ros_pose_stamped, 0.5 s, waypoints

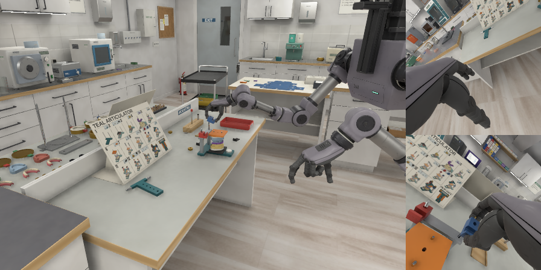R 681 -367 180, 29 -14 -95, 85 -41 32, 37, tips 15 21 124, 23 73 125, 5 73 126, -12 42 56, -28 40 51. L 470 360 214, 0 0 -100, -98 17 0, 96, tips 15 10 124, 26 -103 125, 5 -104 125, -11 -40 66, -27 -37 59. Base. Camera 875 1053 650, -9 -92 -37, -100 10 0
right_pose: {position: {x: 0.6811, y: -0.3667, z: 0.1795}, orientation: {x: 0.836, y: 0.525, z: 0.087, w: 0.138}}
right_gripper: {position: 0.0370}
right_thumb: {thumb_x: 0.0150, thumb_y: 0.0213, thumb_z: 0.1243}
right_index: {index_x: 0.0229, index_y: 0.0733, index_z: 0.1255}
right_middle: {middle_x: 0.0050, middle_y: 0.0732, middle_z: 0.1256}
right_ring: {ring_x: -0.0117, ring_y: 0.0424, ring_z: 0.0561}
right_little: {little_x: -0.0276, little_y: 0.0397, little_z: 0.0511}
left_pose: {position: {x: 0.4697, y: 0.3603, z: 0.2140}, orientation: {x: -0.642, y: 0.766, z: -0.002, w: 0.001}}
left_gripper: {position: 0.0960}
left_thumb: {thumb_x: 0.0148, thumb_y: 0.0100, thumb_z: 0.1237}
left_index: {index_x: 0.0257, index_y: -0.1033, index_z: 0.1248}
left_middle: {middle_x: 0.0050, middle_y: -0.1040, middle_z: 0.1254}
left_ring: {ring_x: -0.0113, ring_y: -0.0400, ring_z: 0.0657}
left_little: {little_x: -0.0270, little_y: -0.0374, little_z: 0.0594}
base: {forward: 0.0000, left: 0.0000, turn_left: 0.000}

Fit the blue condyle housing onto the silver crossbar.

right_pose: {position: {x: 0.6844, y: -0.3680, z: 0.1757}, orientation: {x: 0.833, y: 0.528, z: 0.089, w: 0.136}}
right_gripper: {position: 0.0223}
right_thumb: {thumb_x: 0.0163, thumb_y: 0.0377, thumb_z: 0.1207}
right_index: {index_x: 0.0219, index_y: 0.0649, index_z: 0.1241}
right_middle: {middle_x: 0.0050, middle_y: 0.0643, middle_z: 0.1227}
right_ring: {ring_x: -0.0115, ring_y: 0.0416, ring_z: 0.0568}
right_little: {little_x: -0.0274, little_y: 0.0398, little_z: 0.0510}
left_pose: {position: {x: 0.4695, y: 0.3601, z: 0.2139}, orientation: {x: -0.642, y: 0.766, z: -0.002, w: 0.001}}
left_thumb: {thumb_x: 0.0149, thumb_y: 0.0102, thumb_z: 0.1238}
left_index: {index_x: 0.0258, index_y: -0.1033, index_z: 0.1248}
left_middle: {middle_x: 0.0050, middle_y: -0.1045, middle_z: 0.1254}
left_ring: {ring_x: -0.0114, ring_y: -0.0400, ring_z: 0.0658}
left_little: {little_x: -0.0274, little_y: -0.0378, little_z: 0.0590}
base: {forward: -0.0001, left: -0.0002, turn_left: 0.000}
